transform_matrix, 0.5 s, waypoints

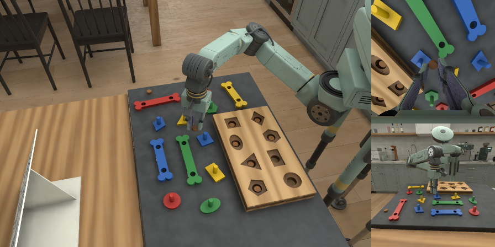R 672 151 81, 1 0 -100, 99 -17 1, 21. Base. Camera 555 789 822, 15 -64 -75, -98 -22 -1
matrix: 0.170 0.985 0.013 0.672 0.985 -0.170 -0.003 0.151 -0.001 0.013 -1.000 0.081; gripper: 0.021
base: 0.000 0.000 0.000

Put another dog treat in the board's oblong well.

matrix: 0.170 0.985 0.001 0.483 0.985 -0.170 0.001 0.182 0.001 0.000 -1.000 0.080; gripper: 0.018
